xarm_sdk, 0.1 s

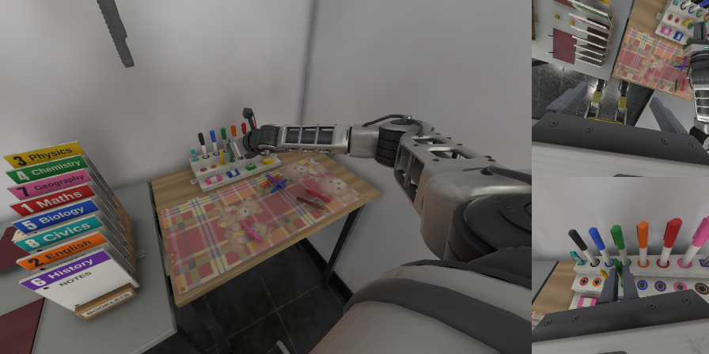R 655 -296 101, 85 14 -50, 17 -99 0, 10. L 433 -11 420, 0 0 -100, 0 -100 0, 110. Base. Head -36 40. Camera 109 -49 459, 62 -45 -64, -58 -81 0
right.set_servo_cartesian([654.8, -295.9, 101.1, -179.8, -60.0, 9.4])
right.set_gripper_position(75)
left.set_servo_cartesian([432.8, -11.2, 419.7, 180.0, 0.0, 0.0])
left.set_gripper_position(850)
base.move(0.0, 0.0, 0.0)
head.move(-35.6, 40.0)

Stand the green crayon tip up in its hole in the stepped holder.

right.set_servo_cartesian([655.0, -297.3, 99.1, -179.8, -60.0, 9.4])
right.set_gripper_position(54)
left.set_servo_cartesian([432.6, -11.0, 419.6, 180.0, 0.0, 0.0])
base.move(-0.2, 0.0, 0.0)
head.move(-35.6, 39.9)
